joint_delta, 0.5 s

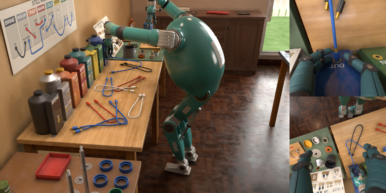R joints 114 72 -40 128 125 -112 2, 327 -176 300, 0 0 -100, 0 100 0, 126, tips 0 -75 146, 12 74 147, -12 74 147. L joints 115 18 -80 43 89 -84 -35, 635 -33 71, 8 2 -100, -11 99 1, 30, tips 0 24 146, 12 -23 147, -12 -23 147. Torso joints 400. Base. Camera -459 1879 821, 34 -82 -45, -93 -37 -2

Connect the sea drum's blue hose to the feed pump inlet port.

R498500499501499501500500 L529538488577528482570497t500498500i500502500m500501500 B500500500
